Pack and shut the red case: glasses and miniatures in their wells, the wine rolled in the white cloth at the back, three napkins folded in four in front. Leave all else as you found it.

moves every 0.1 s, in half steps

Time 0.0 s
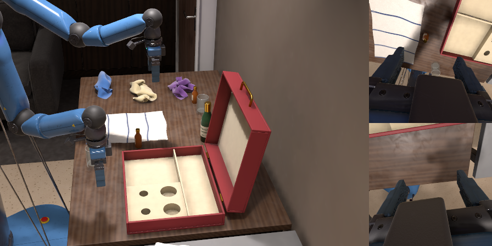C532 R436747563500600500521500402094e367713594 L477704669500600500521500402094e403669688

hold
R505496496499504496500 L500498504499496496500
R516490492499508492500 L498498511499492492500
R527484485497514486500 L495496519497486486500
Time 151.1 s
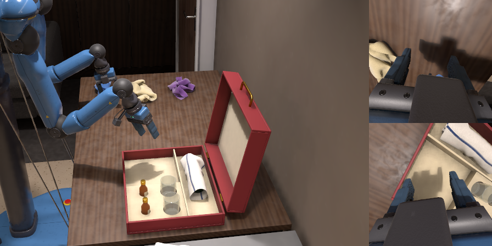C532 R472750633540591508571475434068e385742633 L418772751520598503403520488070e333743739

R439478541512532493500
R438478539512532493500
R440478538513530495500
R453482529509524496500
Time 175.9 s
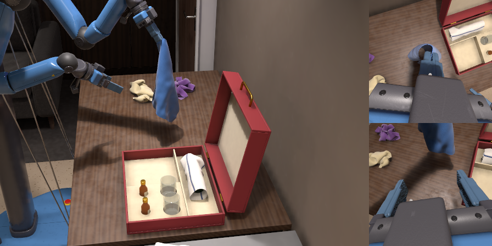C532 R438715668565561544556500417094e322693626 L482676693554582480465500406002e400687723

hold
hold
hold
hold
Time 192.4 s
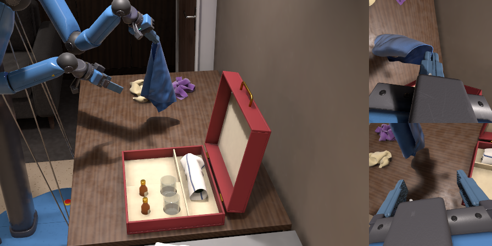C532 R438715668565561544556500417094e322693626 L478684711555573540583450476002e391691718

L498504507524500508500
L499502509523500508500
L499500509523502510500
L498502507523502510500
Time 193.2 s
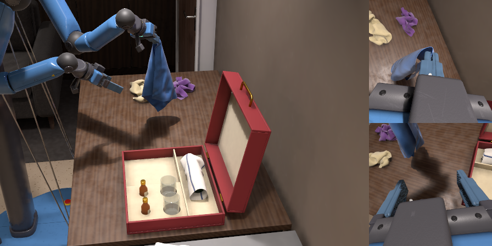C532 R438715668565561544556500417094e322693626 L478685714547562563588473461002e392689714

L500500504518502508500
L500500504513502506500
hold
hold
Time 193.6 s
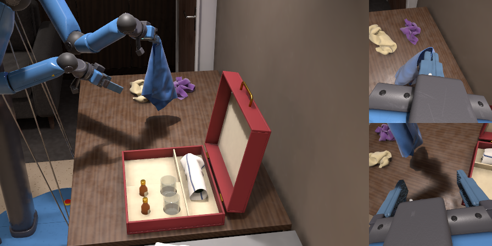C532 R438715668565561544556500417094e322693626 L478685715545556570589482458002e392689714

hold
hold
hold
hold
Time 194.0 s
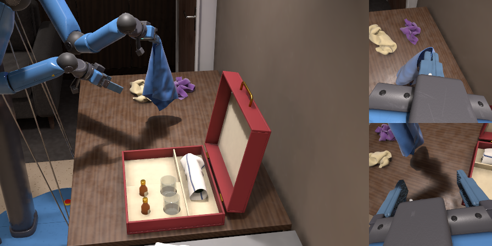C532 R438715668565561544556500417094e322693626 L478685715545556570589482458002e392689714

hold
hold
hold
hold
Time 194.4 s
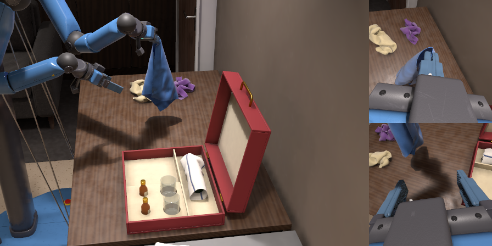C532 R438715668565561544556500417094e322693626 L478685715545556570589482458002e392689714

hold
hold
hold
hold
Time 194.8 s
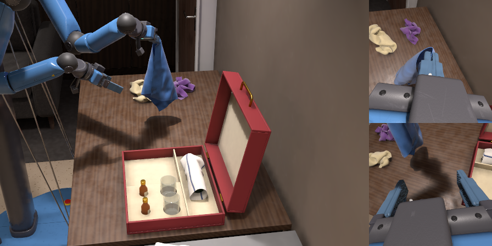C532 R438715668565561544556500417094e322693626 L478685715545556570589482458002e392689714

hold
hold
hold
hold
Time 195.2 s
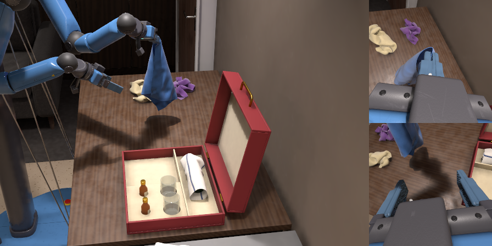C532 R438715668565561544556500417094e322693626 L478685715545556570589482458002e392689714

R508506505501494497500
R519516510503486497494
R531524514506480498500
R537530518505476496490
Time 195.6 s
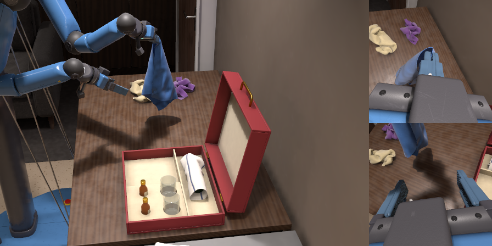C532 R442718670562559551563501423094e327696630 L478685715545556570589482458002e392689714

R540532519505474496500
R539532517507472495488
R538530515507472495500
R536530516507472495496
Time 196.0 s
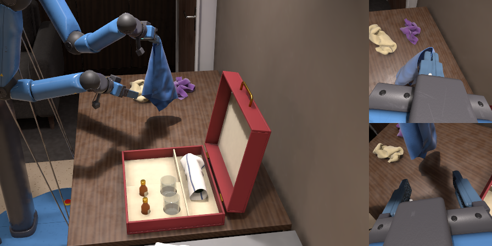C532 R451726674550554568580502440075e340701635 L478685715545556570589482458002e392689714

R537532518505474496500
R537532518505474496496
R536532516505472496500
R536530514505474496500
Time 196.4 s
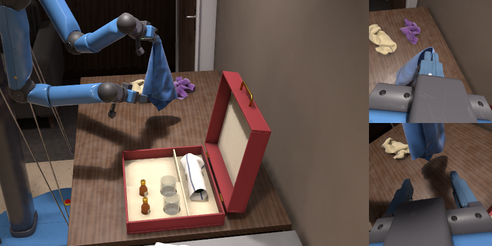C532 R460733678537549579591501458071e356704635 L478685715545556570589482458002e392689714

R528522511505480496500
R520514507503486497500
R508508503
hold
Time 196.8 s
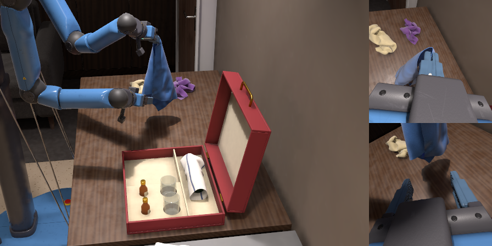C532 R464736680530547583594500466071e366704635 L478685715545556570589482458002e392689714

R498500501500500500500
hold
hold
hold
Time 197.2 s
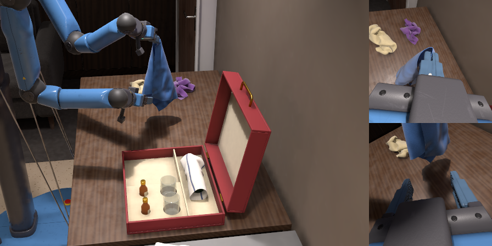C532 R463736680530547583594500466071e366704635 L478685715545556570589482458002e392689714

hold
hold
R490500508500508500500
R479502519500518500500
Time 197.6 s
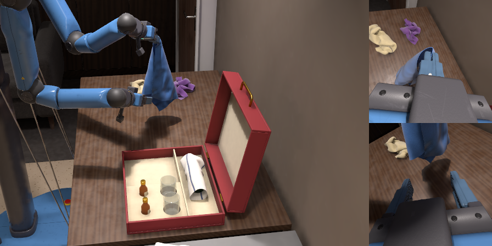C532 R462737681534547582592500462071e364704635 L478685715545556570589482458002e392689714

R470502529502526499500
R465500533503532497503
R464502533501536497500
R464504533502536499500
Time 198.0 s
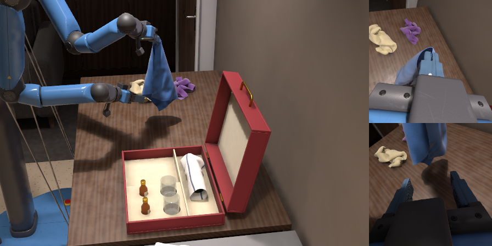C532 R455737688553546571580500440071e347702632 L478685715545556570589482458002e392689714

R467502530502534499500
R472502528502530499500
R480500527504526499500
R486500525504522499500
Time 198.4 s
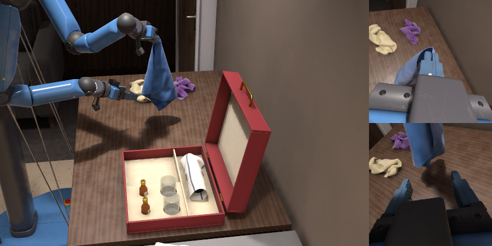C532 R450738693567545560567500426074e340700622 L478685715545556570589482458002e392689714

R490498523501518497500
R492500523499516498500
R492500524500516500500
R493498526502518499500
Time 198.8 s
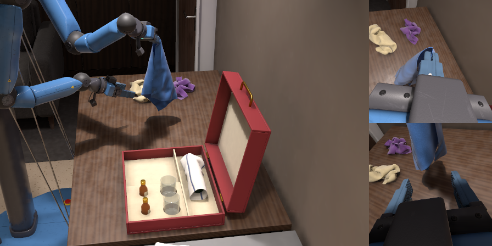C532 R447738700575543550555500417074e344700617 L478685715545556570589482458002e392689714

R496498529502522499500
R497496531502522499500
R497496537501526497500
R497496546501532497500
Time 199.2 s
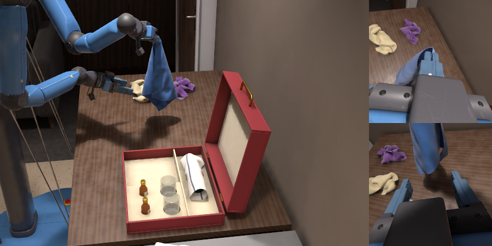C532 R446737707584542535539500408074e354702618 L478685715545556570589482458002e392689714

R496494545501530497500
R495496532502522499500
R498498516502512499500
hold
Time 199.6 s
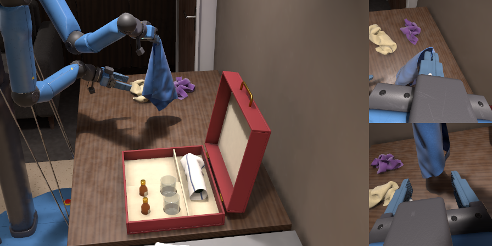C532 R446736713588540523526500403074e361704627 L478685716545556570589482458002e392689714

hold
R499500498
hold
hold
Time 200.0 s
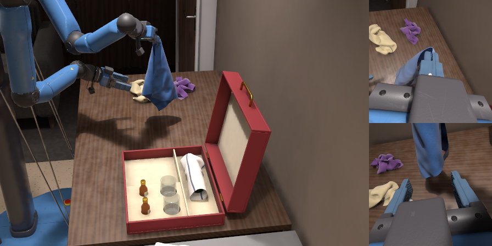C532 R446736713588540523525500403074e361704627 L478685715545556570589482458002e392689714

hold
hold
hold
hold
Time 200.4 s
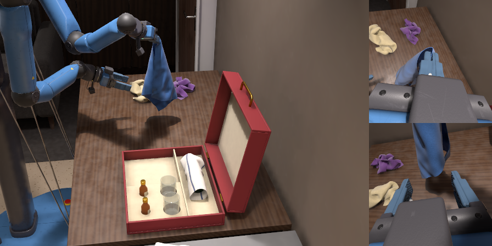C532 R446736713588540524526500403074e361704627 L478685715545556570589482458002e392689714

R504510505499500498503
R509524512500500496504
R513536516502500493500
R516542519503500492506
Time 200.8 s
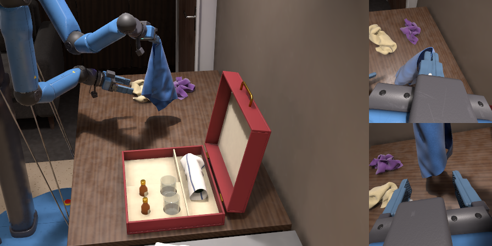C532 R448741715590537523525500403079e363704630 L478685715545556570589482458002e392689714

R519546521503500492500
R519546522502500493500
R525540520502498493500
R533534517
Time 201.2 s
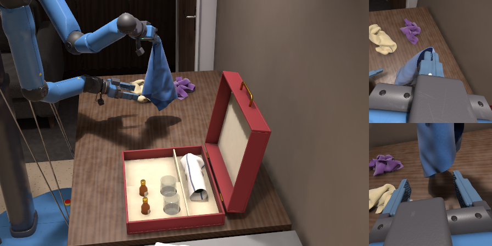C532 R453752721592531525526500403080e366704638 L478685715545556570589482458002e392689714

R542526514
R549520515500500500500
R551518515
R548516513
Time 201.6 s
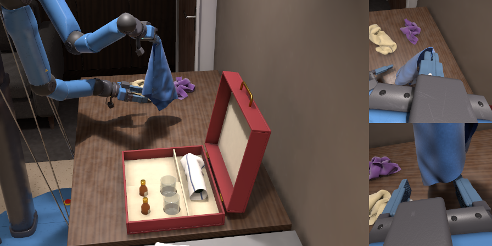C532 R464757724592531525526500403080e372703647 L478685715545556570589482458002e392689714

R539512511
R526508507
R513504501
hold
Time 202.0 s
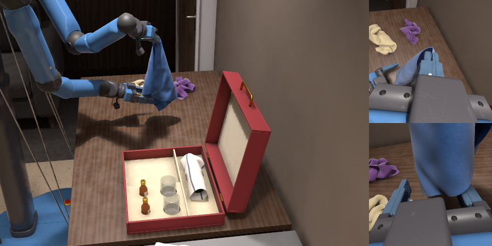C532 R469758725592531525526500403080e376701652 L478685715545556570589482458002e392689714

hold
hold
R498500501500500500484
hold
hold
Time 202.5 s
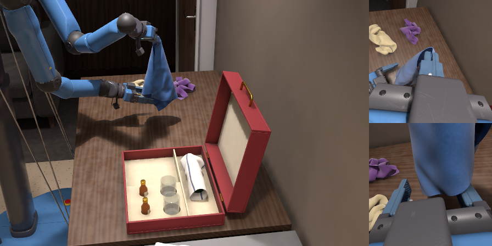C532 R469758725592531525526500403080e376702652 L478685715545556570589482458002e392689714

hold
R500498500
hold
hold
R500500500500500500486
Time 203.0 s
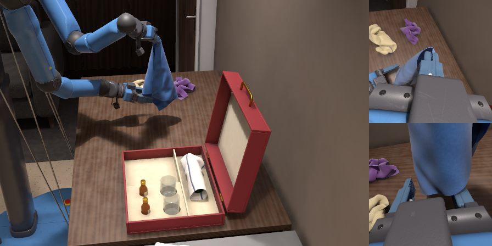C532 R469758725592531525526500403064e376702652 L478685715545556570589482458002e392689714

hold
hold
hold
R500500500500500500484
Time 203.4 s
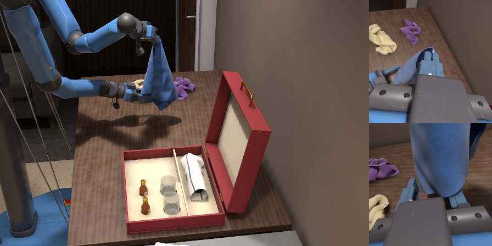C532 R469758725592531525526500403050e376701652 L478685715545556570589482458002e392689714

hold
hold
hold
R498498501500500500486
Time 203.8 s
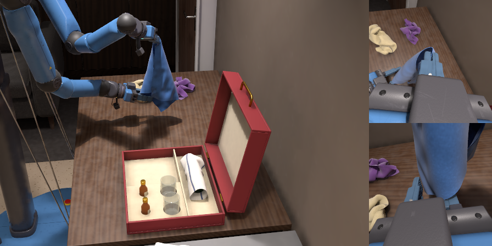C532 R469758725592531525526500403034e376701652 L478685715545556570589482458002e392689714

hold
R500500500500500500497
R500500500500500500490
hold
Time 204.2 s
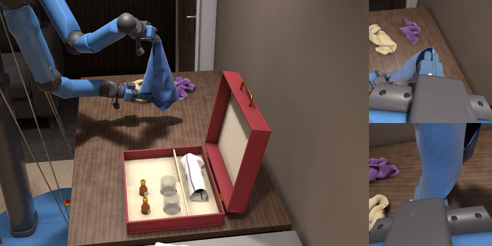C532 R469758725592531525526500403010e376701652 L478685715545556570589482458002e392689714

R500500500500500500495
R499500498500500500495
hold
hold
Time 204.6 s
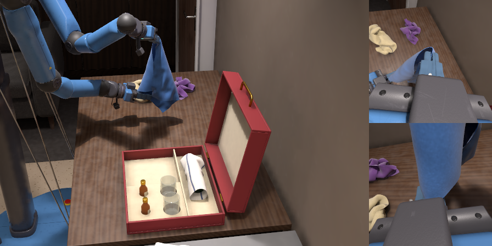C532 R469758725592531525526500403006e376702652 L478685715545556570589482458002e392689714

hold
hold
hold
hold
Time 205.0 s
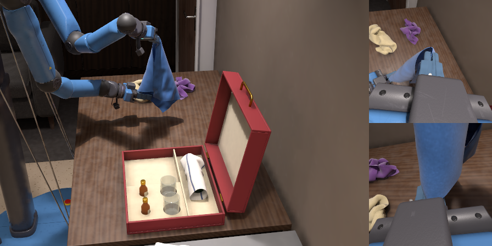C532 R469758725592531525526500403006e376702652 L478685715545556570589482458002e392689714

hold
hold
hold
hold
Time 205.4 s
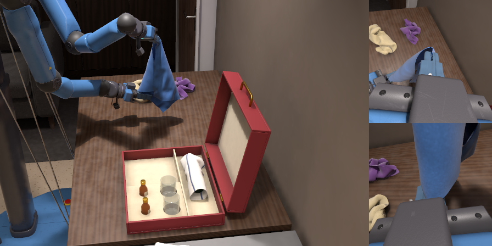C532 R469758725592531525526500403006e376702652 L478685715545556570589482458002e392689714

hold
hold
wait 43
R502496493498498501500 L498500505501506502500
R505494485494496502500 L498502511500514504500
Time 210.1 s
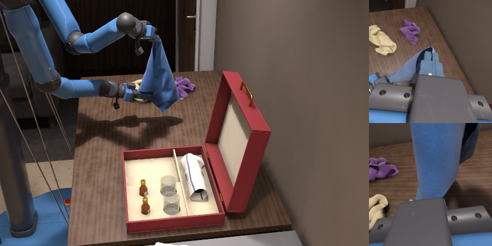C532 R469758724591532525527499404006e376702651 L478685716546557568588483455002e392689714

R506490476492494501500 L496504519501524508500
R506486470490494502500 L494504524501528508500
R505486468491492504500 L493506526501530508500
R507486467491492504500 L493506526502530510500
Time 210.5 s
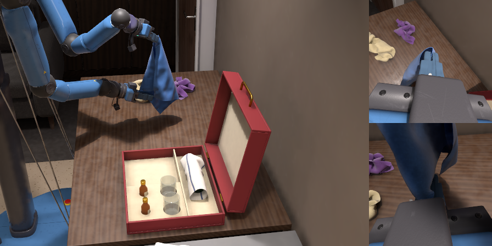C532 R471756718589535528532494405006e373703645 L477686720555559559578488439002e386694720

R509486467490492502500 L493506526502530510500
R509486467488492502500 L494506524502530510500
R509486467488492502500 L492506524502530510500
R509486467490492502500 L492506524502532510500
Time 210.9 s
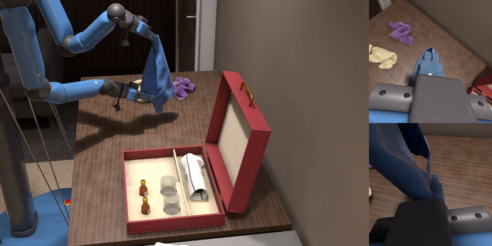C532 R473752710587540530538486409006e369704639 L475688727563564544561495421002e380697727

R506488466490492502500 L492506524499532509500
R507486467490492502500 L492506524499530509500
R507486467489492504500 L490506525502530510500
R507484469489492504500 L492506523502530510500
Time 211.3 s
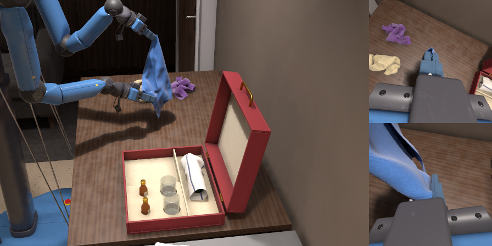C532 R474750704584544532544481412006e365704635 L474689731567568531543499410002e376700733

R507484469488492502500 L493506520504530509500
R506484472487490501500 L493508520505530509500
R507480478486488501500 L494510517507530508500
R505476481484488502500 L495512515510528509500
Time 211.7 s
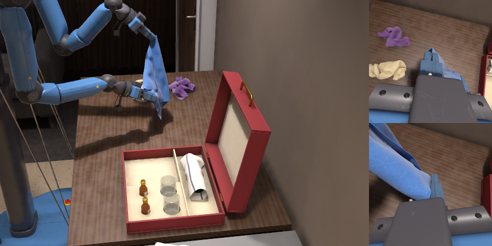C532 R476745697580549534552473419006e363704634 L472691736567572517518506402002e373701737

R504476481483488500500 L495512515512528508500
R502478482483488500500 L495512515514528508500
R502476482484486502500 L495512515514528508500
R504476483484486502500 L494514513512528508500
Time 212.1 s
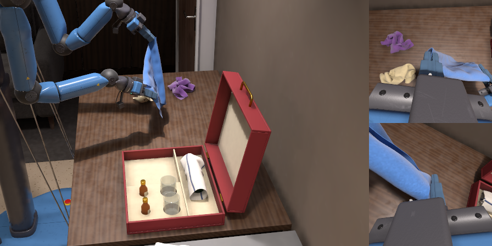C532 R476740693576555536560464428006e362704633 L471694739566575510496516401002e371701739

R505476481483488500500 L494514513512530508500
R504476481483488500500 L495514515512530508500
R504476481484488502500 L495512515512528508500
R504476483484488502500 L493512516514528508500
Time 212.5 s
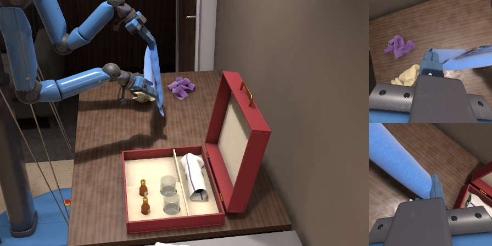C532 R477736690573559536566457438006e362704634 L470697742563578503476523406002e371702741

R504476481484488502500 L493512516514528508500
R504476483484488502500 L494514513512528508500
R505474485483486500500 L495514510513528506500
R504474488483484500500 L495514510512528504500
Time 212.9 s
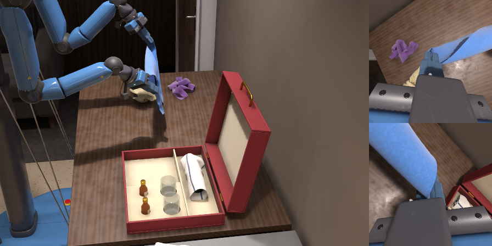C532 R478729686568565535572449453006e365704635 L469700745558581497453531417002e371701743

R503472490486482501500 L495514508512530504500
R503470492484482502500 L494516507514530503500
R504470494483482500500 L494516507513530501500
R504470494483482500500 L494516507511528502500
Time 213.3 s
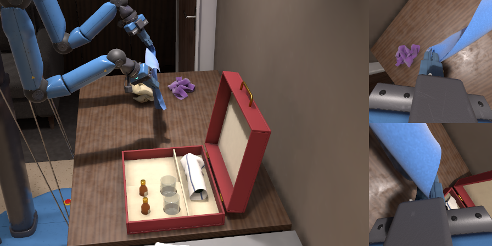C532 R479723684562570535578445470006e369704636 L468704747555583492435537434002e370702744

R503470492483482500500 L494516507511528502500
R503470492483482500500 L494516507513530501500
R503470492483482500500 L494516507514530503500
R503470492483482500500 L494516507514530503500
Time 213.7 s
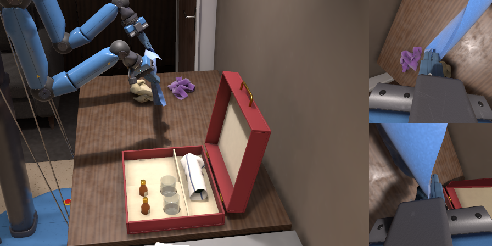C532 R479717683557574534581442489006e375703638 L466708748551585488421541454002e370702745

R503470492483482500500 L495514508513528501500
R503472492486482501500 L495514508511528502500
R503478492487486501500 L494512507510522503500
R502484495492490501500 L496508506507514502500
